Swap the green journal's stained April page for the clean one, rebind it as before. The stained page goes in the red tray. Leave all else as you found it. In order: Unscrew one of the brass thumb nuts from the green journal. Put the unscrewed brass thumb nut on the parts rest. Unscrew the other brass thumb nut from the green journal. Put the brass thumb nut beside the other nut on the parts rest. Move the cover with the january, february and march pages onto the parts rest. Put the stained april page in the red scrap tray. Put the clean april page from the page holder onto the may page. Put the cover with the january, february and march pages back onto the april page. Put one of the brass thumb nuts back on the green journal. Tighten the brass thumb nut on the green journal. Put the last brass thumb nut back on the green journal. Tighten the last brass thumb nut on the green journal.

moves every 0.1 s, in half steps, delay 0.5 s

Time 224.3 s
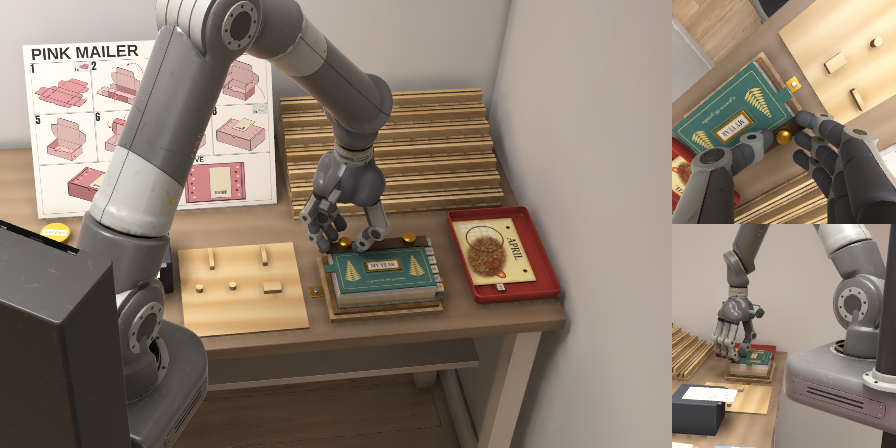C543 R524820587500600500404500528028t500472676i530524678m500524678r470525678e476683536

R495506523t500502499
Ri500496501
R495506523509498498500t500503499
R497506524509512498500i500495502
R497506524509526498500
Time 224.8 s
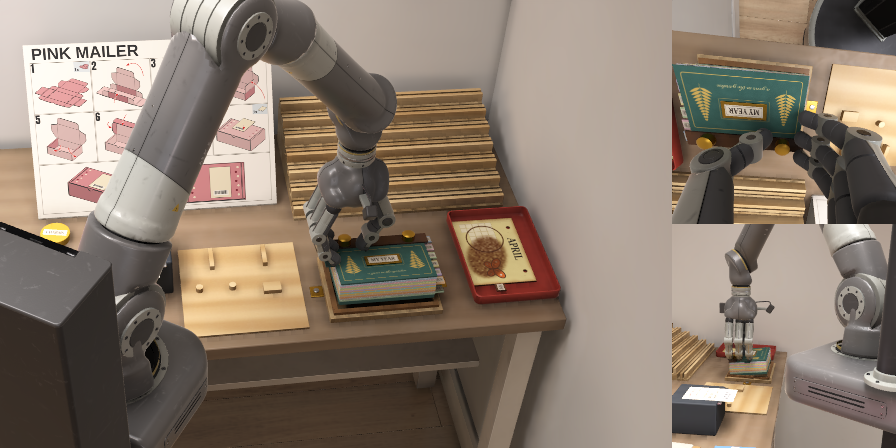C543 R525820585499600497402498479029t500472676i530527677m500524678r470525678e478683534

R495506521509536498500t500503499
R496506518507540497500
R497504514507542497500t500503499i500504502
R497504512504544499500i500505501
R498502508504542499500i500505501
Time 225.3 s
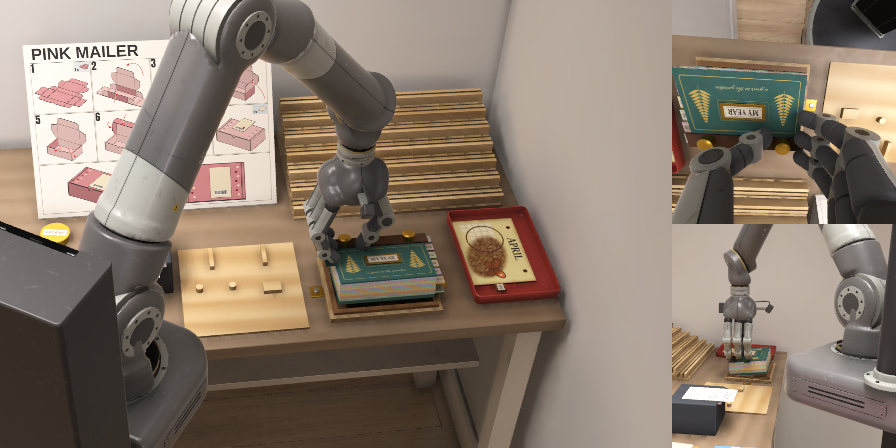C543 R525820586499600497401499489028t500473676i530523678m500524678r470525678e478683535

R499502506504540499500i500503499
R499500504502538499500
R500500502500538500500
R498500501500538500500t500499500e485502511
R500498500502536500500t500498501
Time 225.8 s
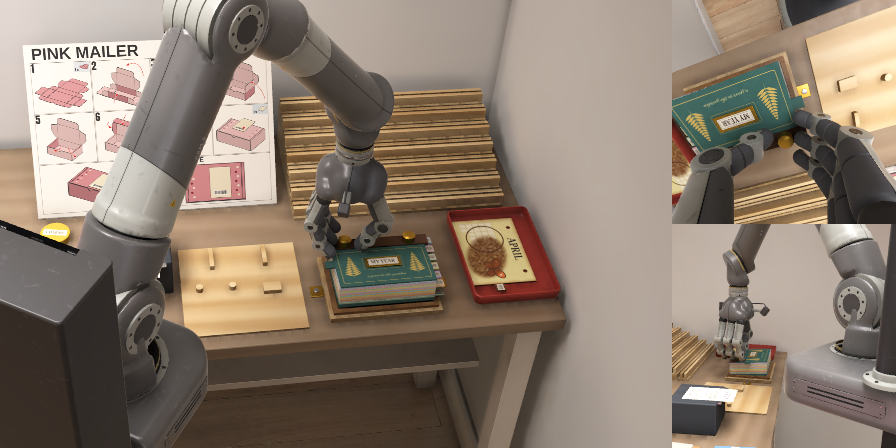C543 R524820588500600499404500529028t500473676i530522679m500524678r470525678e475683537

R498498500502534500500
R500498500500526500500
hold
hold
R500500500500500500500
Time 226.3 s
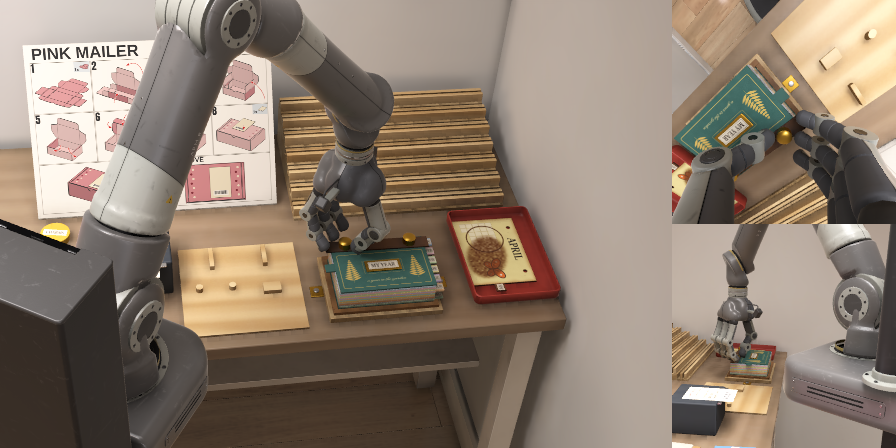C543 R524820588500600500420500560026t500475675i530524678m500524678r470525678e472683539

hold
Rt500505500i500495500m500496500r500496500
R500502500
R500504500500522500500t500505500i500495500m500496500r500496500
R498502500500568500500t500505500i500495500m500496500r500496500
R498500500500600500500t500501500m500501500r500496500
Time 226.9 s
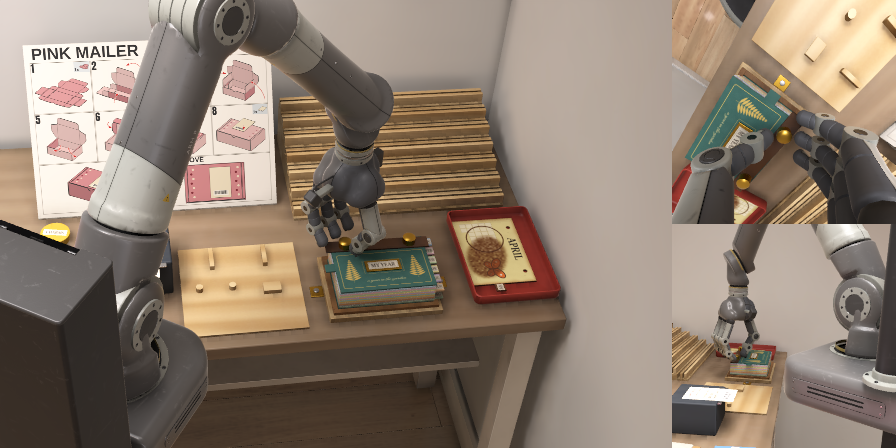C543 R524820588500600500430500572027t500474676i530525678m500524678r470525678e471683539

R500500500500610500500t500503499i500499500m500499500r500499500e467510527
R500500500500614500500t500506497i500499499m500497499r500499499
R500500500500614500500t500508497i500498499m500495499r500499499
R500500500500612500500
R500500502500612500500t500508497i500497499m500494498r500498499
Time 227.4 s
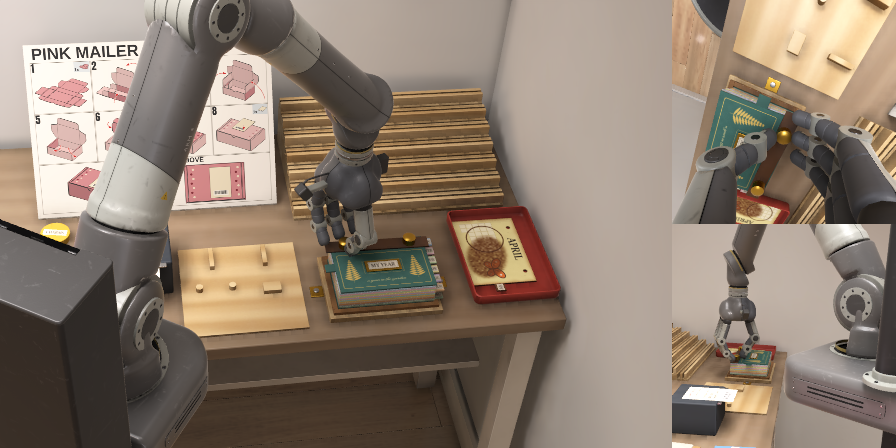C543 R524820588500600500469500595019t500478676i530518678m500521678r470519678e468684542

R500500502500612500500t500507498e461520534
R502500500500612500500r500498500
R502500500500612500500
R502500500500612500500m500493498
R502500500498612500500e458532540
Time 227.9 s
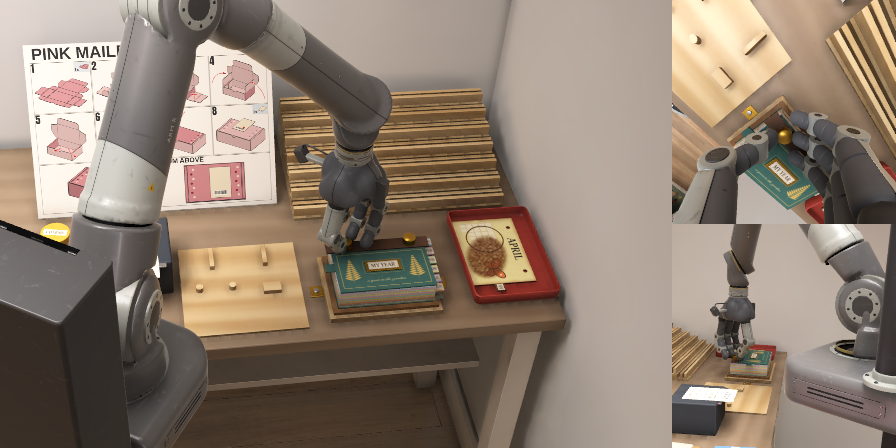C543 R524820588500600500570500572017t500481675i530515677m500521678r470518677e460687549

R500500498498612500500
R500502498500612500500
R500500498500612500500e458546540
R500500498500612500500
R500502498498612500500
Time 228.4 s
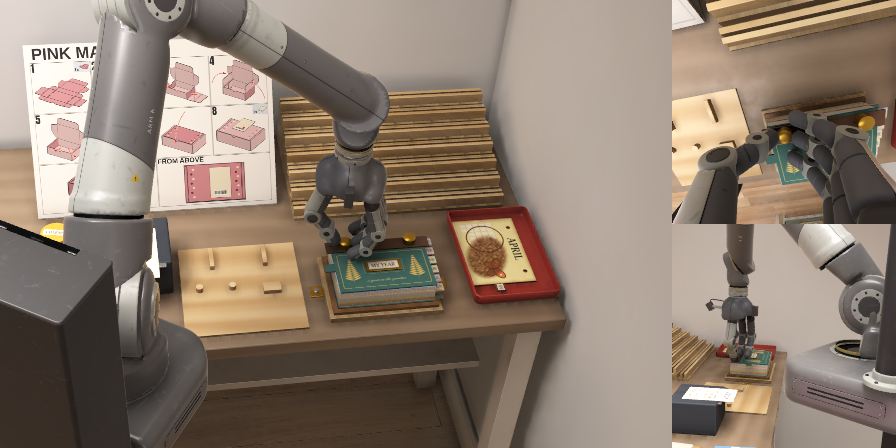C543 R524820588500600500596500472017t500481676i530514677m500521678r470516677e449695559

R500502498498612500500t500506498
R500502498500612500500
R500500498500590500500
R500500498500544500500
R499502498500512500500t500505498
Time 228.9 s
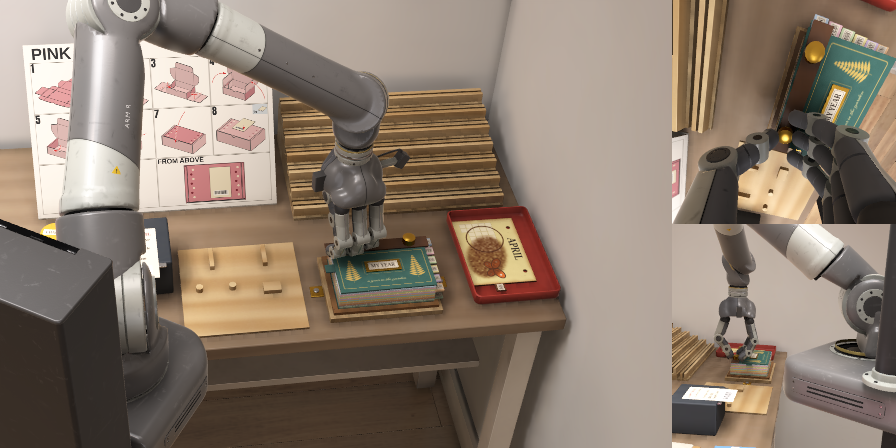C543 R524820588500600500520500402016t500481676i530514677m500521678r470516677e438707570

hold
hold
R500500500500492500500t500503499m500497499
R500500500500486500500t500501500m500499500
R498500500500480500500t500499500i500502500m500501500r500502500
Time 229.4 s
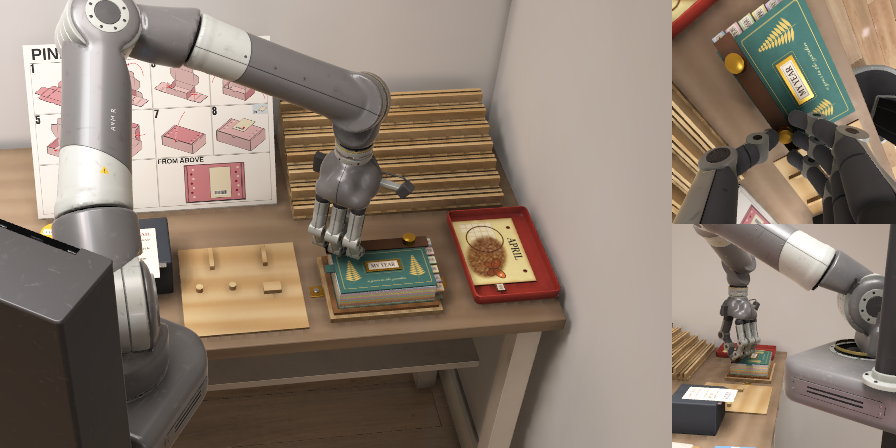C543 R524820588500600500457500410016t500481676i530514677m500521678r470516677e432717575

R500500498498470500500t500497500i500503500m500503500r500503500
R500500498498436500500t500496500i500505500m500504500r500505500
R500500500500402502500t500495500i500506501m500504500r500505501e527452471
R500496500500390500500t500495500i500506501m500501500r500505501
R500496500500388500500t500497500i500505501
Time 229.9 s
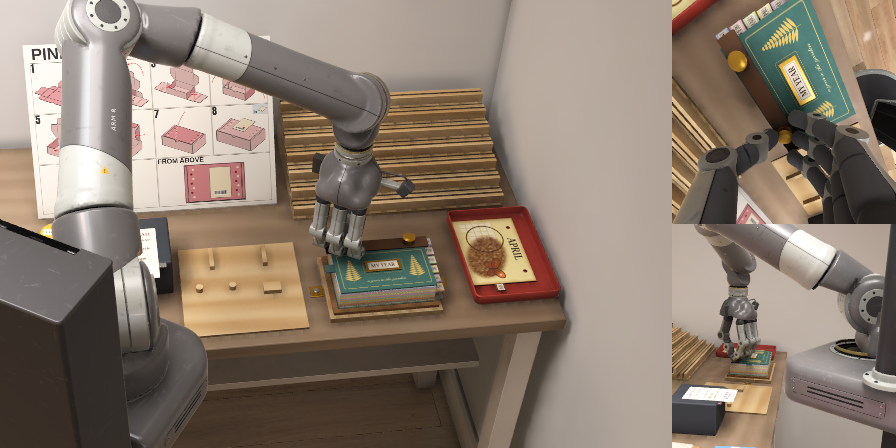C543 R524820588500600500466501406018t500480676i530514677m500521678r470516677e433715574

R500498500500388500500i500504501r500503501
R500500500500386500500
R500500500500386500500
R500498500500388500500e539466466
R500498500500388500500
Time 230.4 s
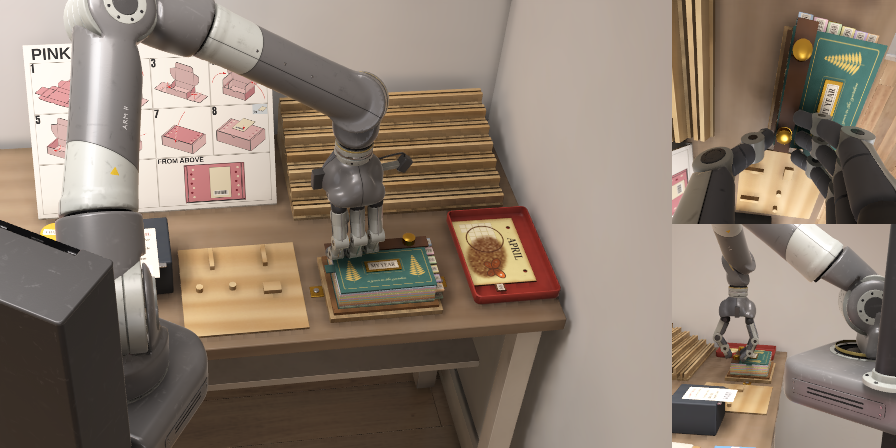C543 R524820588500600500550500413028t500474676i530522677m500525678r470522678e441703567

R498500500500388502500
R500500500500388502500
R502500500500388500500
R500500500500388500500e531482472
R498498500500388500500
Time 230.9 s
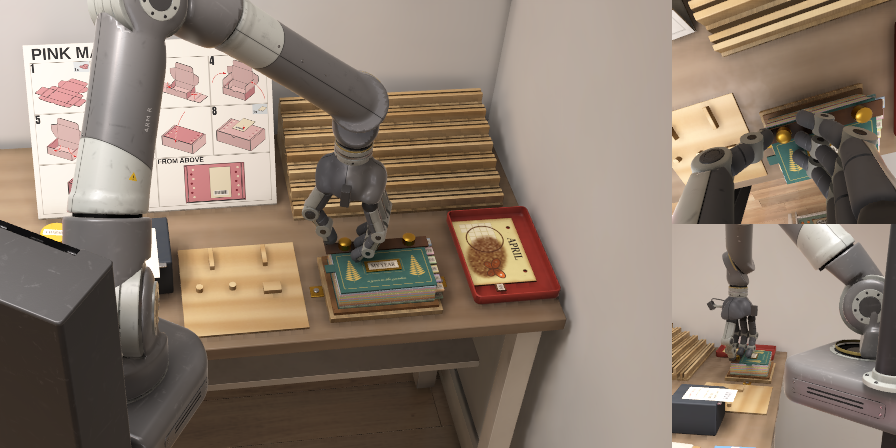C543 R524820588500600500600500505027t500474676i530524678m500524678r470524678e452692556

R500498500500388500500
R502500499500386500500
R500500500500388502500
R500500500500388502500e525494479
R500500500500388500500
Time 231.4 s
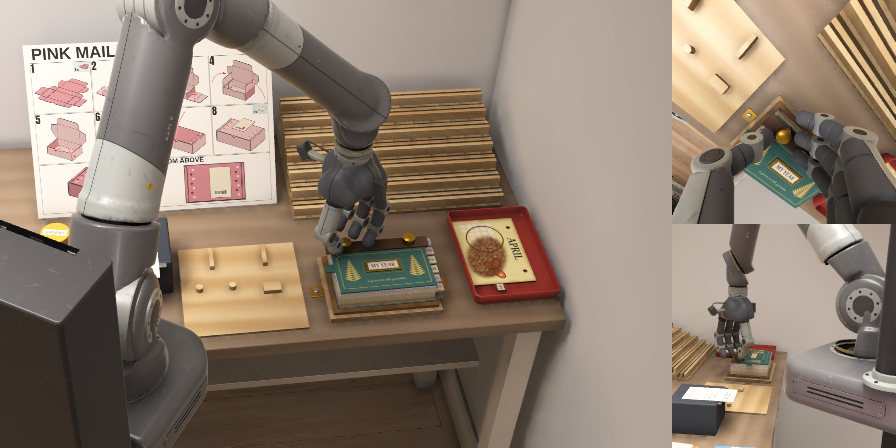C543 R524820588500600500542500591027t500474676i530524678m500524678r470524678e462686547

R500500500500388500500
R500500498500388500500
R500500500500388500500
R500500500500388500500
R500500500500396500500
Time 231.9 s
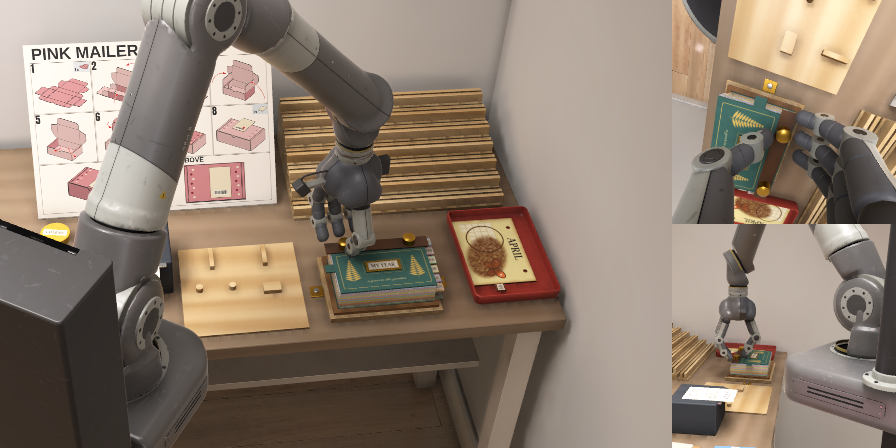C543 R524820588500600500439500579027t500474676i530524678m500524678r470524678e470684540

R500500500500436500500
R500500500500478500500
hold
R500500500
Rt500505500i500496500m500495500r500495500
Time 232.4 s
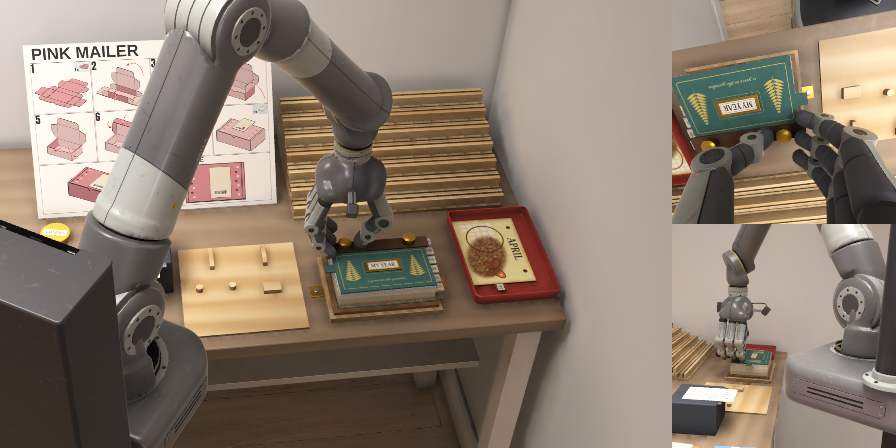C543 R524820588500600500401500485027t500474676i530524678m500524678r470524678e478683534

Ri500495500m500494500r500494500
R500502500500508500500t500505500i500495500
R500502500500548500500t500501500i500499500m500499500r500499500e486502515
R500502500500590500500t500503499i500499499m500498499r500499499
R500500502500608500500t500506498i500498499m500496499r500497499
R500500500500610500500t500508497i500497499m500495498r500496498
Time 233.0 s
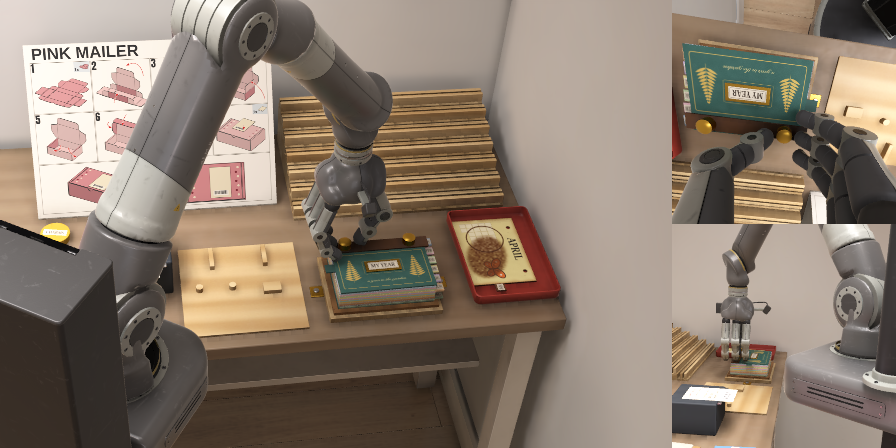C543 R524820588500600500403500475024t500475676i530522678m500522678r470522678e479683533

R500500498500612500500r500497499e470504524
R498502500500612500500t500507497i500497499m500494498r500497499
R498502500500612500500t500506498
R498500500500614500500
R498500500500616500500
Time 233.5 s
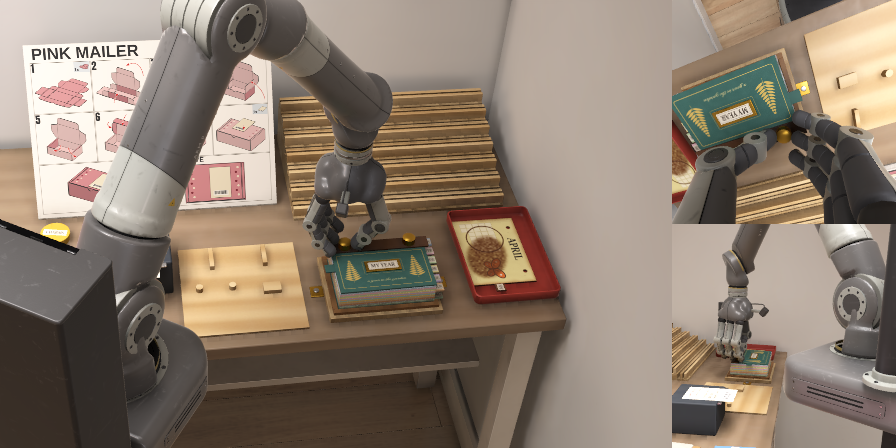C543 R524820588500600500409500542017t500479676i530518677m500520678r470517678e473683538

R500500502500616500500m500493498e464512531
R500502502500616500500
R500500502500616500500
R500500500500616500500t500506498
R500502500500616500500e459522534
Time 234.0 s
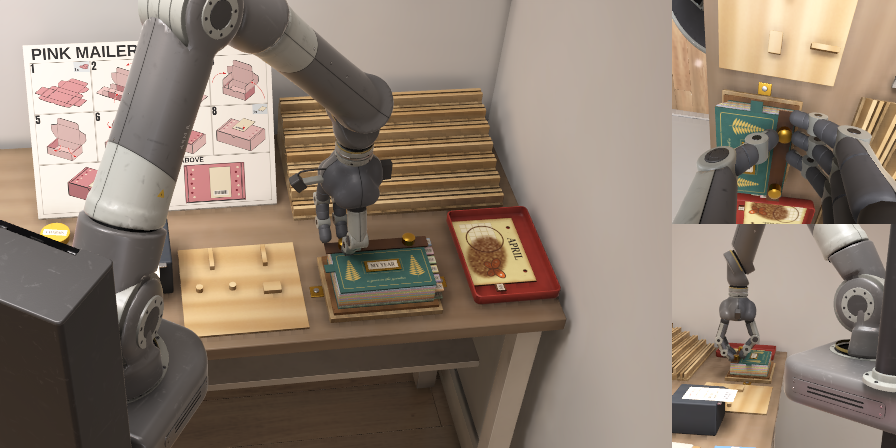C543 R524820588500600500495500600016t500481675i530516676m500520678r470514676e465685544

R500502500500616500500
R501500502500616500500
R502500500500616500500
R500502500498616500500e453540543
R500502500498616500500
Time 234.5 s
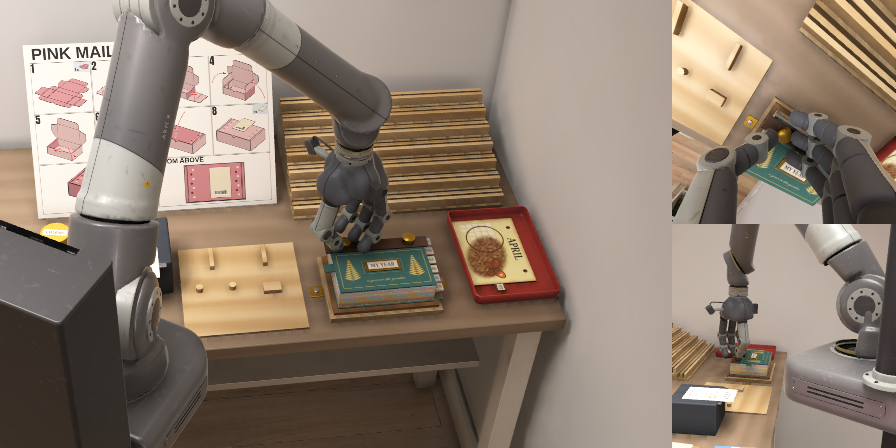C543 R524820588500600500588500547016t500480675i530515676m500520678r470514676e455690553

R502502500500616498500t500502500i500501501m500495499r500501501
R502504499500616500500t500501500r500502501
R500504498500616500500
R500506498498616500500m500496499
R499506498500614502500e464570539
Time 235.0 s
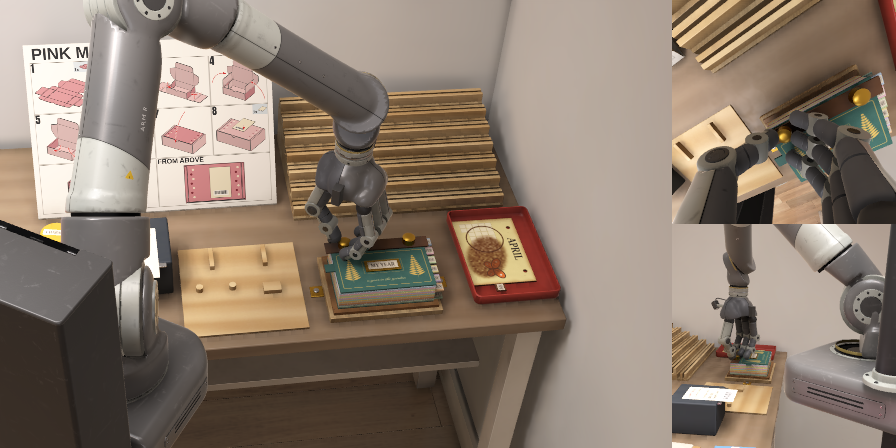C543 R524820588500600500581500441015t500481675i530515676m500519678r470514676e444699564

R498504500500582502500t500502500r500499500
R498506500500534500500
Rm500495499
hold
hold
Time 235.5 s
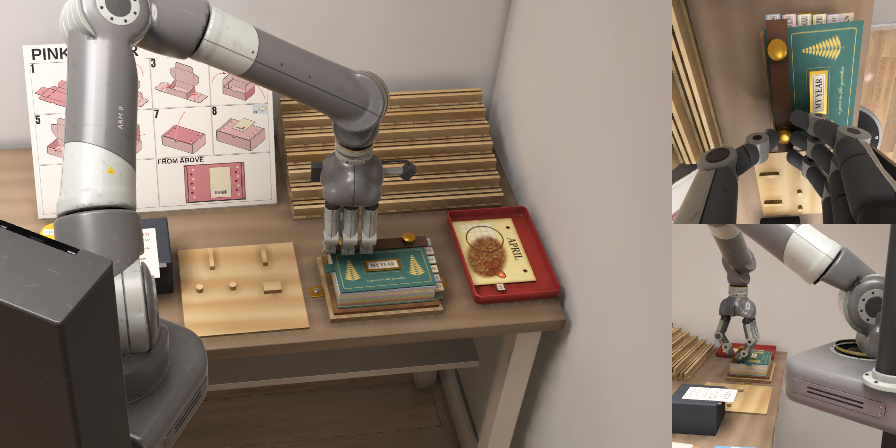C543 R524820588500600500482500402014t500481675i530517677m500519678r470516677e433715574

R500504498498494501500t500501500m500498499
R500506498498488501500t500499500m500501500
R500506498500482502500t500498500i500502500m500502500r500502500
R499502498500474500500t500496500i500504500m500503500r500504500
R499492498500452500500t500495500i500505500m500504500r500505500
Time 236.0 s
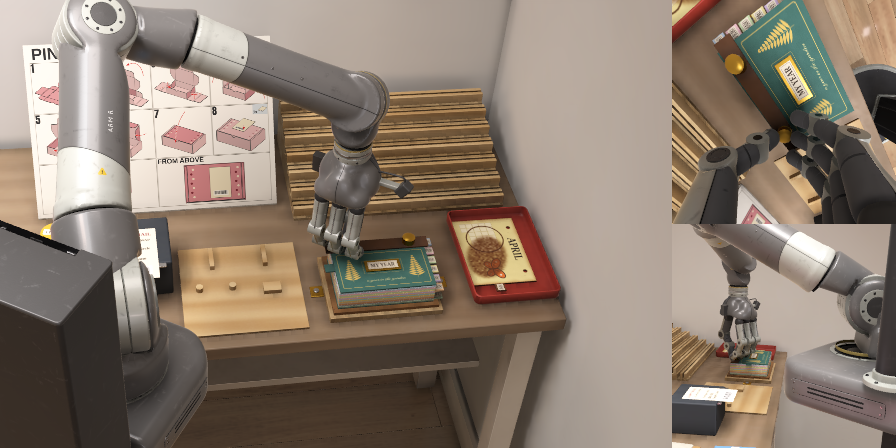C543 R524820588501600501457501410014t500482675i530517677m500519678r470515677e431718575

R500478498500424500500t500494500i500505500m500504499r500507500
R502474499500406500500i500504501m500502500r500506501
R500478498498402500500
R500486500498432500500
R500494500500472500500t500499501i500501500
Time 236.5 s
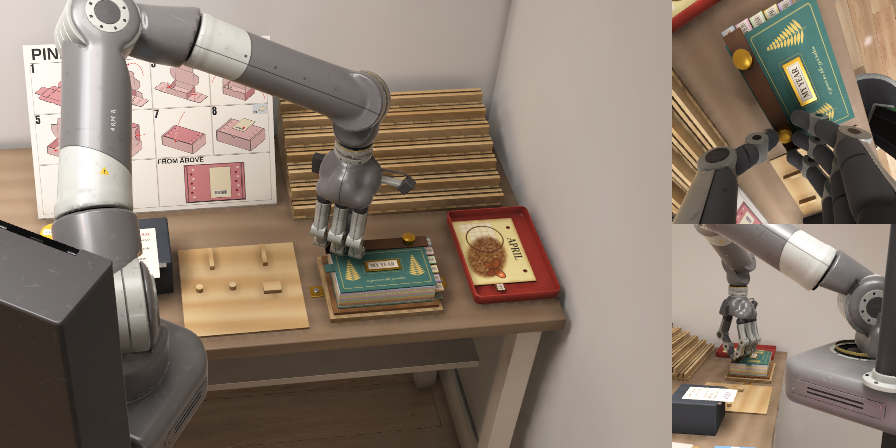C543 R524820589500600500474500403019t500479675i530519677m500522678r470517677e433713573

Rr500501500
hold
hold
Rt500495502i500509502m500505502r500509502
Rt500480505i500536505m500523505r500536505
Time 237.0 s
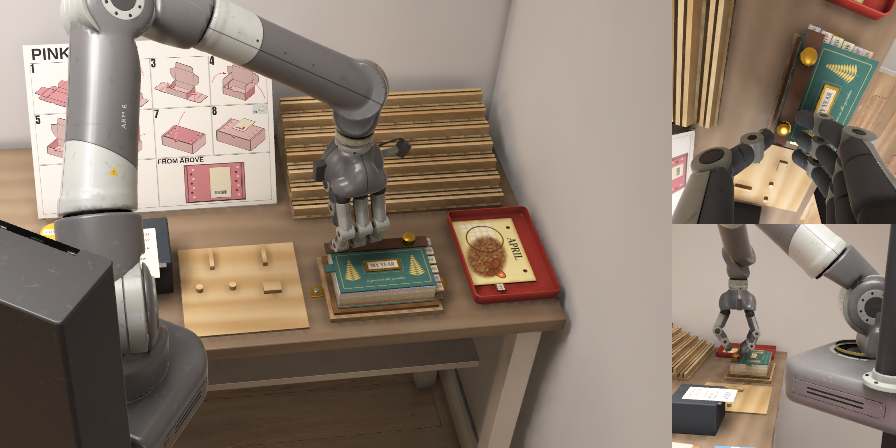C543 R524814588501600500545500411027t500474675i530523678m500525678r470523678e439701565

Rt500457505i500571497m500543504r500571497
Rt500444500i500578485m500550500r500578485
Rt500451496i500559479m500545495r500559479
Rt500471494i500530484r500530484
Rt500485495i500516489r500516489
Rt500492496i500510493r500510492
